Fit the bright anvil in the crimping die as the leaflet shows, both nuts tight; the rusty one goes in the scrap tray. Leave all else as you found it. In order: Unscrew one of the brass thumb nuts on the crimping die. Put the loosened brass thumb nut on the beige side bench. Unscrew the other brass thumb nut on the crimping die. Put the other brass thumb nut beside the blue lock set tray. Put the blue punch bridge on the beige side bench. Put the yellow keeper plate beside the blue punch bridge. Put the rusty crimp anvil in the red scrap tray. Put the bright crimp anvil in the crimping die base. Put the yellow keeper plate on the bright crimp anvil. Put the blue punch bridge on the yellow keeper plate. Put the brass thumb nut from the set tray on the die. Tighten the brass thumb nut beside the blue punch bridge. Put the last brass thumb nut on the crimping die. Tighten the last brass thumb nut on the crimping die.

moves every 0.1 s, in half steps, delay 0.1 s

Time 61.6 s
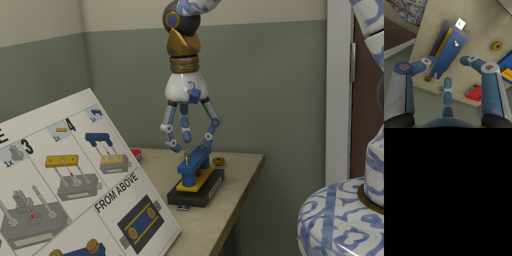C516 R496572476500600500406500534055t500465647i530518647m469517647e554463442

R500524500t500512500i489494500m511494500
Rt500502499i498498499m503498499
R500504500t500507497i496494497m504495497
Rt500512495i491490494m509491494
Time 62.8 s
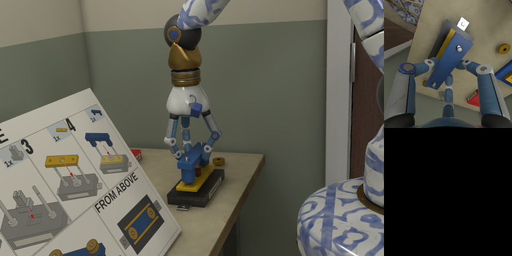C516 R496574476500600500406500534034t500470647i519513645m481513645e552464444

R500424500
R498424501t500515494i496488497m503490497
R487438506e511496494
R457474522499500498500e477518528
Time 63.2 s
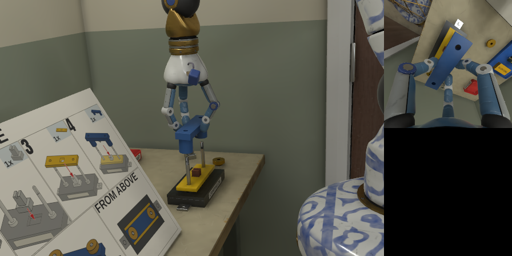C516 R495559476499600500406499533034t500470647i519512645m481512645e557460438

R430512537499500496500t500516494i497489497m502490498
R420542540498500494500
R428558537498502494500
R437574532499502496500
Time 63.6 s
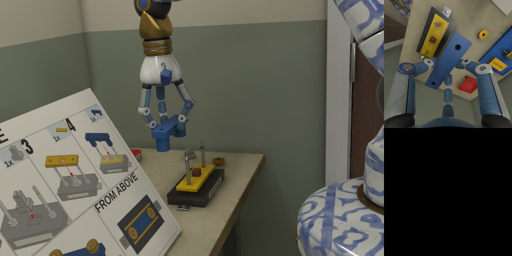C516 R482563484503600499406503534034t500469647i519512645m481512645e548467446

R448584527499500496500i498489497m501489497
R464590518499500496500
R478584511t500511496i497495498m502495498
R491566505502498499500t500503500i500498500m500499500
